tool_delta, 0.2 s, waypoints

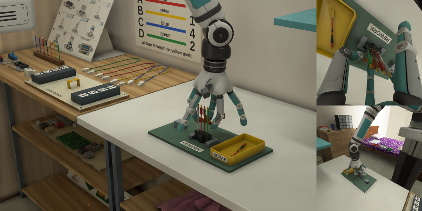R 124 531 1220, -7 100 3, -31 -5 95, 36, tips 0 -28 144, 99 -32 141, 23 34 147, -1 8 135, -89 -29 145. Camera 591, -1 37 93, 100 4 0

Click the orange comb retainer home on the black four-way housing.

R502489505500502492485t500530482i501500499m477454468r503499499l500500500
